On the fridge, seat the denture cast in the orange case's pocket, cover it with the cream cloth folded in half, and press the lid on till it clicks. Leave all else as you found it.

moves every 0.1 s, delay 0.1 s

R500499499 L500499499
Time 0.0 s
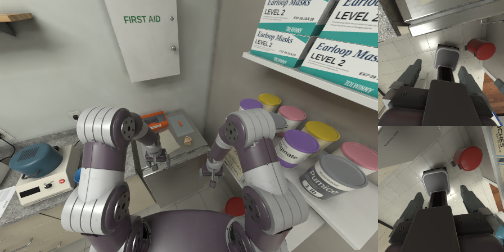C544 R533677322500600499600500500094e539554299 L463664336500600500600500499094e459549297

B501501505
B504504517
B507508533
B510511548
B512514559
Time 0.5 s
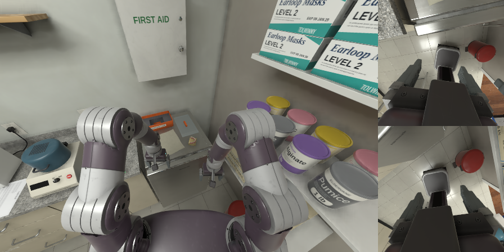C544 R533677322500600499600500500094e538554300 L462663336499600500600501499094e458549297

B514516567
B514516569
B514516568
B513514561
B511512551
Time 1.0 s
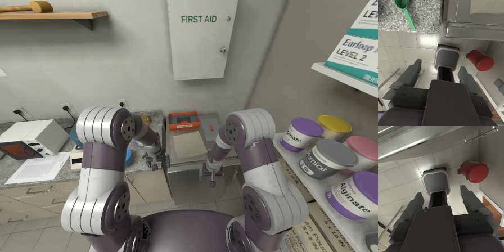C544 R533677322500600499600500500094e541554297 L463664336500600500600500499094e461549297

B507508536
B504505520
hold
hold
hold
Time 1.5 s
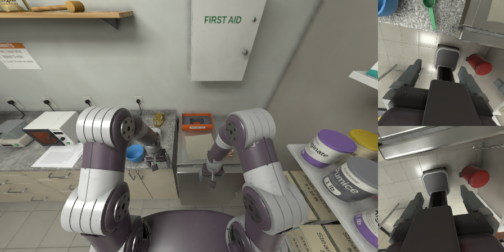C544 R533677321500600499600500500094e539554299 L463664336500600500600500499094e459549296

hold
hold
hold
hold
hold
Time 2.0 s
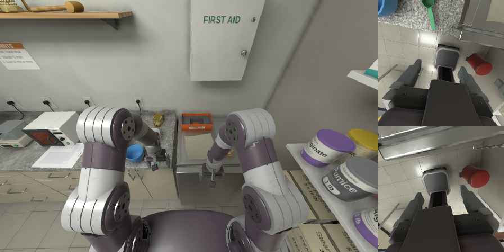C544 R533677322500600499600500500094e539554299 L463664336500600500600500499094e459549297

R509501511503495501500 L503500503501508501500
R517503524505489503500 L505501509502517502500
R524504534507484504500 L507502514502523502500
R528505540509481505500 L508502516503526503500
R530505543510480505500 L509503516503529503500
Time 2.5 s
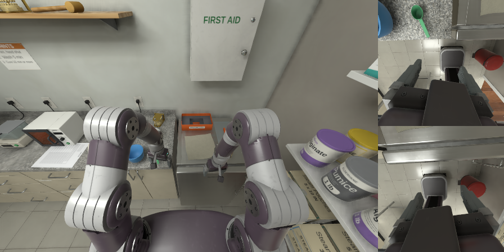C544 R541678333495600506598504518094e544556302 L465664341498600503596503473094e461550298

R530504542510480505500 L509502515503529503500
R529503541509481504500 L508502515504528503500
R529504542510481504500 L508503515504528503500
R528504542510480505500 L508503516503528503500
R528504541510480505500 L509503516503528503500
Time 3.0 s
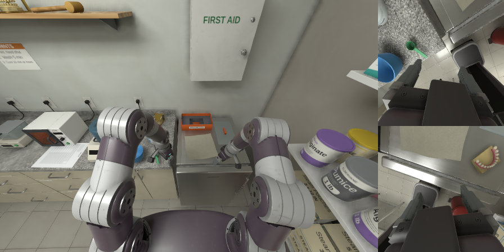C544 R556682356480596518585508552094e559567307 L470666349495599511569511428094e464553302

R528504541510481505500 L509502517504529502500
R528504541510481505500 L508502516503529502500
R528503541510480505500 L508502516503528503500
R527503540509481505500 L509502515504527503500
R522503533508484504500 L508502513503523502500
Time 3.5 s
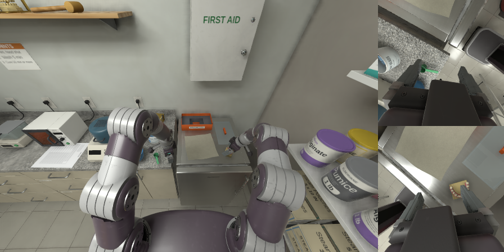C544 R571684377463590523559504581094e573583315 L475668358498598518522518404094e466557306

R517502524507488503500 L505501509502518502500
R509500512504494501500 L501500504502510501500
R502499503502498500500 L499499500501503500500
R499498500501500500500
hold
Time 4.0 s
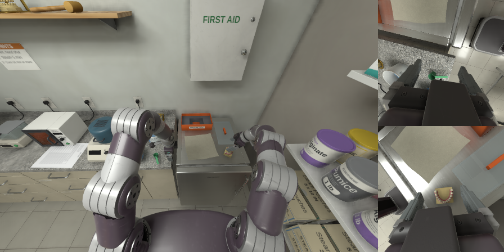C544 R577685386456587523546500589094e579596320 L477669362500598521500521402094e467558307

hold
R499500499
hold
R498498498 L499499498
hold
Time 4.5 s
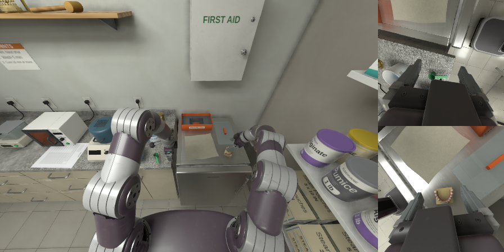C544 R577685386456586524547500588094e579596320 L477669362500598521500521402094e467558307

R498498498 L499499498
hold
hold
hold
R500510500500502500496
R501521501500504500500
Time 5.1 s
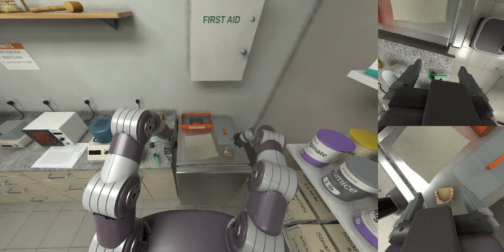C544 R577685386456586524547500588093e579595320 L477669362500598521500521402094e467558307

R501528501500504500500 L499499499
R501528501500504500500
R500525500
R500521499500502499500
R500519499
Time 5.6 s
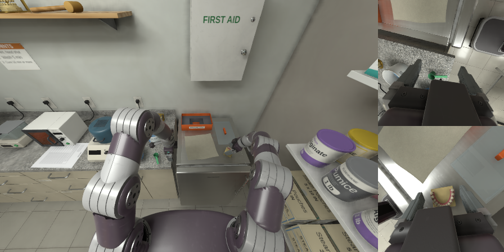C544 R577700387457587526552501585090e580606322 L477668362500598521500521402094e467558307

R499517499
R499509499
hold
hold
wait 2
R499499499
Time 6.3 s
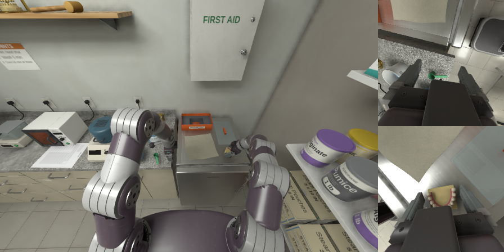C544 R578706387458587526553500585090e580611323 L477668362500598521500521402094e467558307

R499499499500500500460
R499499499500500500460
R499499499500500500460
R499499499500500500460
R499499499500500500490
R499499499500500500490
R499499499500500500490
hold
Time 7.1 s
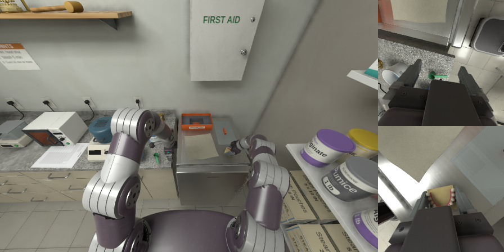C544 R577706387458587526553500585065e580612323 L477668362500598521500521402094e467558307

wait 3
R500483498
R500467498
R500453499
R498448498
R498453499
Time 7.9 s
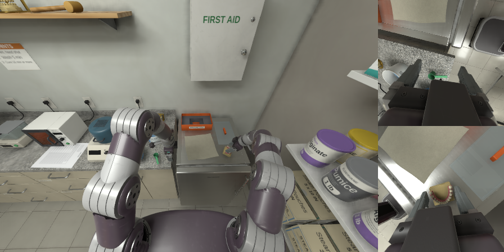C544 R578692387458587526553500585066e580602321 L477668362500598521500521402094e467558307

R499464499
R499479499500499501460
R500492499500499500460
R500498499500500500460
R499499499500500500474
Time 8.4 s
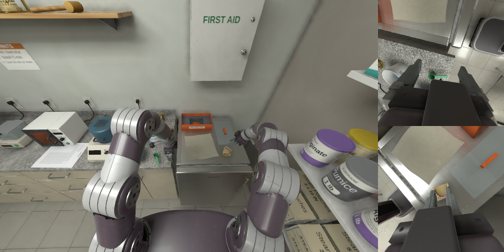C544 R578680387458587526553500585015e579591319 L477668362500598521500521402094e467558307

hold
hold
R498504499500498500540
R497511499500497500540
R495518499500496500540
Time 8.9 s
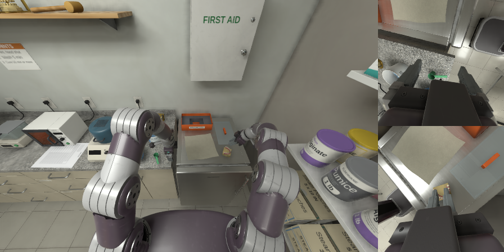C544 R577681387457587525551500586030e579592319 L477668362500598521500521402094e467558307

R494522499501495500540
R494524500501494500535
R494524500500494500500
R495521499500496500500
R496517499501497500500e501513506 Le499501501
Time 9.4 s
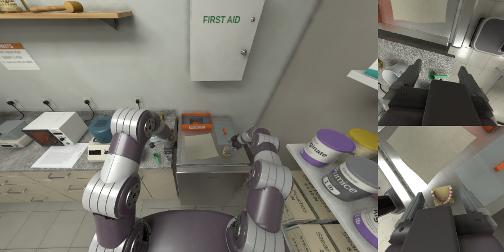C544 R575694387454587520542501591090e579603323 L477668362500598521500521402094e467558307

R498514499
R498513498
R499512499
R499512499
R499512499
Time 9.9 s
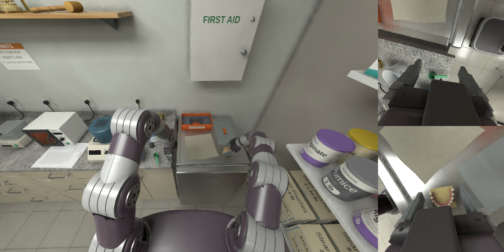C544 R574702387454586520541500591090e579609324 L477668362500598521500521402094e467558307

R499510499
R499505499500499500500
hold
R500499499
hold
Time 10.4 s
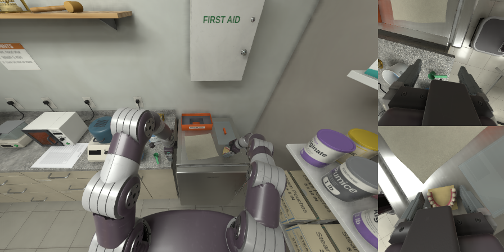C544 R574706387454586520540500592090e579613325 L477668362500598521500521402094e467558307

R499499499500500499460
R499499499500500499460
R499498499500500500460
R499498499500500500490
R499498499500500500490
R499498499500500500490
hold
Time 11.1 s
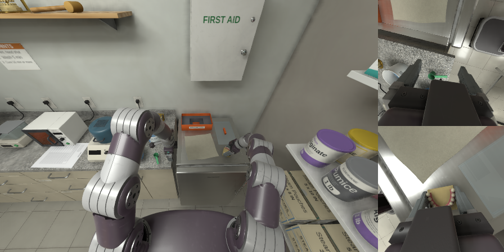C544 R574706387454587520540500592065e579613325 L477668362500598521500521402094e467558307

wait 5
R500498498
R500497498
hold
hold
hold
R499483499
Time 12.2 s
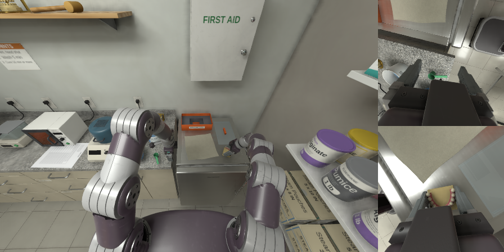C544 R574706387454587520540500592065e579613325 L477668362500598521500521402094e467558307

R499467499
R499453498
R499449498500500500500
R499453498e499463497 Le500501500
R499464498e500470500 Le500502499
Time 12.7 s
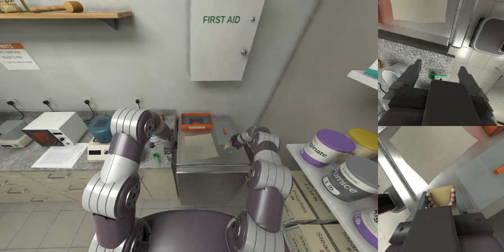C544 R574689387455587520540500592065e579598323 L477668362500598521500521402094e467558307

R499479499e500484500
Re500496500
hold
R499498499
B501500500
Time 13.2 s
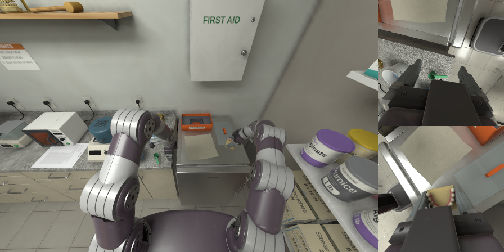C544 R574680387454587520540500592065e578590322 L477669362500598521500521402094e467559307

B507499500
B518498500
B531496501
B542494501
B550493501
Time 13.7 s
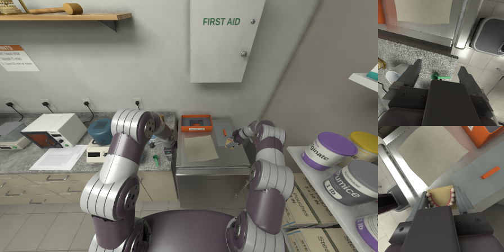C544 R574679388454587520540500592065e579591325 L477668363500598521500521402094e467559310

B555493501
B555493501
B552493501
B545494501
B535496501
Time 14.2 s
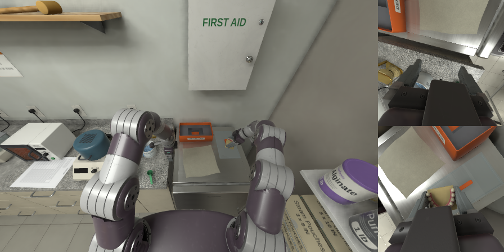C544 R574680386454587520540500592065e578590321 L477669361500598521500521402094e466559306

B523497500
B510499500
hold
hold
hold
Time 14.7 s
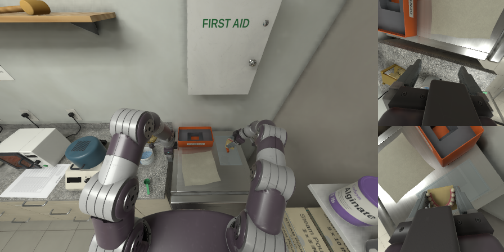C544 R574680386454587520540500592065e578589321 L477669360500598521500521402094e466558305

hold
hold
hold
hold
hold
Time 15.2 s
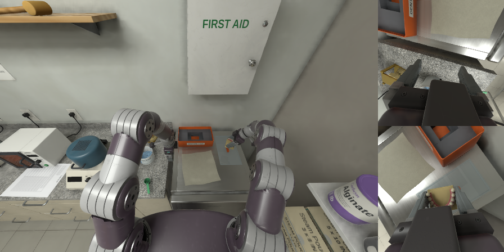C544 R574680387454587520540500592065e578590322 L477669361500598521501521402094e466559306

R487498505500507500500
R475499514500515500500
R464499520500520500500
R459497524501523500500
R457497524500525500500
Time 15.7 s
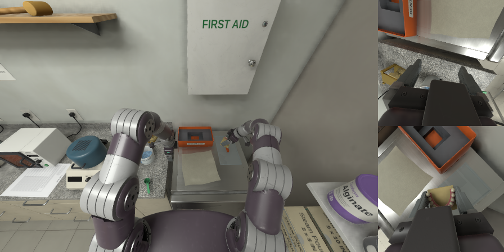C544 R565680393459587528556500583065e572588323 L477669362499598521500521402094e466559307

R457497524500526501500
R458497524501526501500
R458497523501525500500
R459497523501524500500
R459497523501524501500
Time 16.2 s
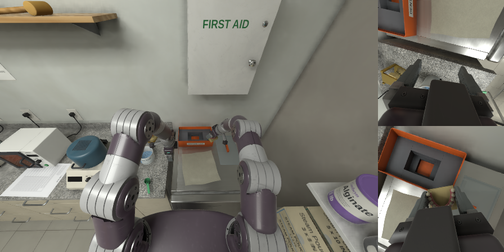C544 R544680406476587543587500549065e554586327 L477669362500598521500521402094e467559307

R459497522500524501500
R459498521500524501500
R465498519501521500500
R473497515501517500500
R485497508501511500500
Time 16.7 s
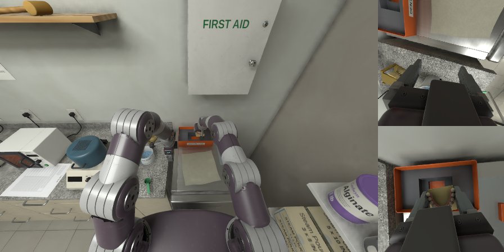C544 R525680417494587549599501511065e536593330 L477669361500598521500521402094e467559307

R495498502
hold
hold
hold
hold
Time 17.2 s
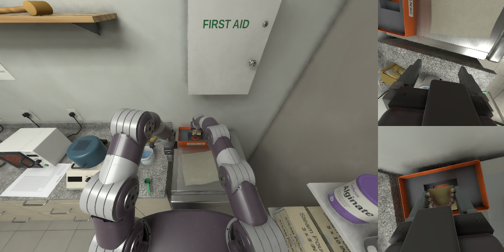C544 R520679421501587550600500498065e533597331 L477669361500598521500521402094e467559307

hold
R501499498
hold
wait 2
R498513504500499500500
R496527509500498500500
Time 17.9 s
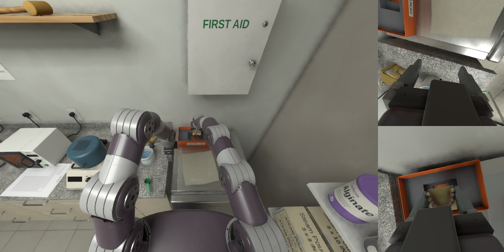C544 R520680421500587550600500499065e533597331 L477669362500598521500521402094e467559307

R497536509
R498534507501499500500
R499533503 L500499499
R500527500
R500516498
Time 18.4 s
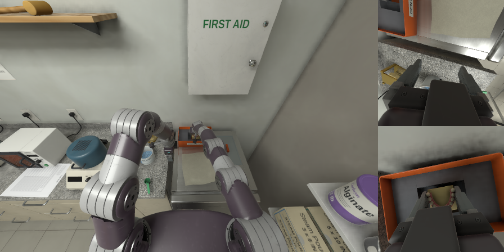C544 R519698425500587549600500500065e533620333 L477669361500598521500521402094e467559306

hold
hold
hold
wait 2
R501498497
hold
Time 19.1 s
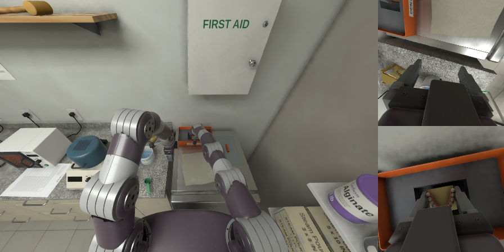C544 R518701425500587550600500501065e533627332 L477669362500598521500521402094e467559307

hold
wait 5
R500500497
R500502497
R500504498
R500504498
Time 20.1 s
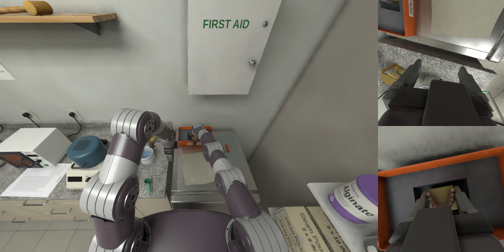C544 R519702425500587550600500500065e533627332 L477669362500598521500521402094e467559307

R501504498
R501503498
R501504497
R500503497501499500500
R500498497500500500500
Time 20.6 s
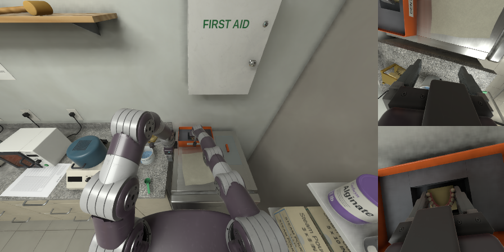C544 R519705425500587550600500500065e533634331 L477669362500598521500521402094e467559307

hold
hold
R501498498
hold
hold
R500498498500500500512 L500499499500500500466
